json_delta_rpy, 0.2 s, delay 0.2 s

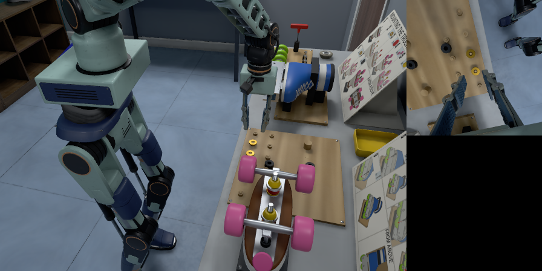R 450 53 92, 0 0 -100, -100 9 0, 40. Base. Camera 462 -741 684, -17 76 -63, 98 18 -4

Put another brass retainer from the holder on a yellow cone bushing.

{"arm": {"position": {"x": 0.0, "y": 1.1, "z": -5.9}}}
